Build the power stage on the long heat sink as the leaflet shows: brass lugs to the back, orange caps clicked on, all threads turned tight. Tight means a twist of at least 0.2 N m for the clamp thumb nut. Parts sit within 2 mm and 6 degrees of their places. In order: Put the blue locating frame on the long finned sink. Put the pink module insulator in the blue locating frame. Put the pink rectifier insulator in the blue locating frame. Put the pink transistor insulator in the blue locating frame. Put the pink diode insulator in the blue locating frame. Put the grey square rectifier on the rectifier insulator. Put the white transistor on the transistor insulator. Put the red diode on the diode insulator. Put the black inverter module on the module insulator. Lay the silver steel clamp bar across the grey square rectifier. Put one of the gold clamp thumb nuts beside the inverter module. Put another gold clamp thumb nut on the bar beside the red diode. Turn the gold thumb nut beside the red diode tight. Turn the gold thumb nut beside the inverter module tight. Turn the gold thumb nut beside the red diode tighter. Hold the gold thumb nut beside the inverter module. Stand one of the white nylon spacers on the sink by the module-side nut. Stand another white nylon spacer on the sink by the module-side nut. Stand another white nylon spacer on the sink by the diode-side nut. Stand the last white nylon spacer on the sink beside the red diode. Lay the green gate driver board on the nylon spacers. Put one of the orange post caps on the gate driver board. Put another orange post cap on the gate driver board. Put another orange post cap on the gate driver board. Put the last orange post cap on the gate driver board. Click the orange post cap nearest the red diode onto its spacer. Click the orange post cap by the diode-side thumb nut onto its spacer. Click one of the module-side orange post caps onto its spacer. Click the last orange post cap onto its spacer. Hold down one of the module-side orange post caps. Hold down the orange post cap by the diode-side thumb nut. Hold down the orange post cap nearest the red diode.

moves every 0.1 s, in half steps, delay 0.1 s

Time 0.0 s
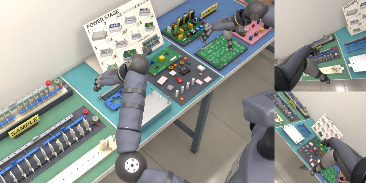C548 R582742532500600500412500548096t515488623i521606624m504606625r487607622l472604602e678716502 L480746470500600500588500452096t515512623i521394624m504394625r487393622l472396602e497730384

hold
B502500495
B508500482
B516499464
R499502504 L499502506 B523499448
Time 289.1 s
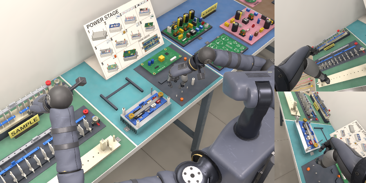C548 R548802533497600500401497511013t515527624i515566625m506544574r490540566l478539560e653776533 L427746439500600500578500437096t515512623i521394624m504394625r487393622l472396602e462745362

R564502577500502498500
R564508577500500498500
R561518574499500496500
R555534565
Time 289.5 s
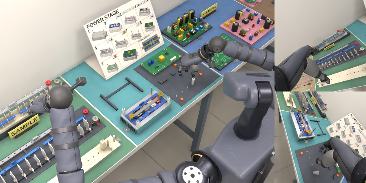C548 R562804549498600500401498511013t515527624i515566625m506544574r490540566l478539560e663771529 L427746439500600500578500437096t515512623i521394624m504394625r487393622l472396602e462745362

R546548555
R531554536500500498500
R517552521
R506542509
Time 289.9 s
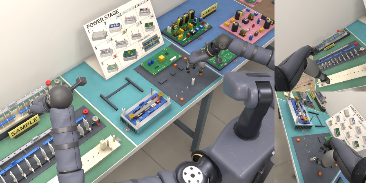C548 R571814559499600499401500511013t515527624i515566625m506544574r490540566l478539560e667772527 L427746439500600500578500437096t515512623i521394624m504394625r487393622l472396602e462745362

R501530504
R500516500
hold
hold
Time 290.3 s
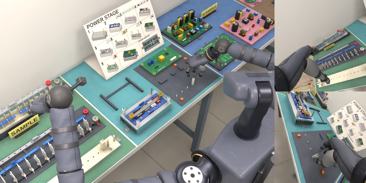C548 R571819560500600499401500511013t515527624i515566625m506544574r490540566l478539560e667773526 L427746439500600500578500437096t515512623i521394624m504394625r487393622l472396602e462745362

R500510500
R500520500502500500500
R500524500
R500520500
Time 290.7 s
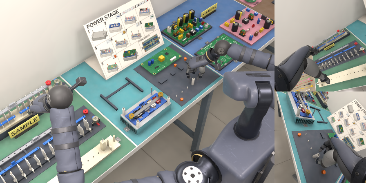C548 R571822560500600500401500511013t515527624i515566625m506544574r490540566l478539560e667774526 L427746439500600500578500437096t515512623i521394624m504394625r487393622l472396602e462745362

R500514500
R500510500
hold
R500502500
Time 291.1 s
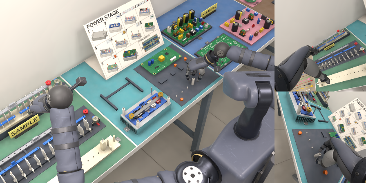C548 R571825560500600500401500511013t515527624i515566625m506544574r490540566l478539560e667775526 L427746439500600500578500437096t515512623i521394624m504394625r487393622l472396602e462745362

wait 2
Rt500505500i500496500
hold
Rt500505500i500496500
Rt500505500i500495500
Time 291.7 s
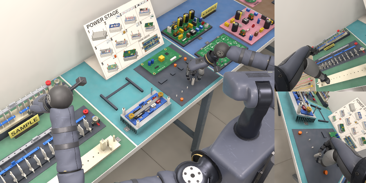C548 R571825560500600500401500511007t515532624i515563625m506544574r490540566l478539560e667775526 L427746439500600500578500437096t515512623i521394624m504394625r487393622l472396602e462745362

Rt500505500
Rt500505500i501495500
Rt500501499i500498499
Rt501506498i501493498m500500499r500500499l500500499
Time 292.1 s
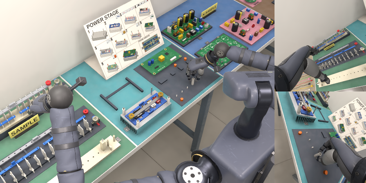C548 R571825560500600500401500511002t515535625i516560626m506544575r490540566l478539560e667775526 L427746439500600500578500437096t515512623i521394624m504394625r487393622l472396602e462745362

Rt501511496i502489496m500500497r500500497l501500497
Rt501515495i502487495
R500492500t502514495m500500497r500500497
R500478500t502510497i501492497m500500497r500500497l501500498
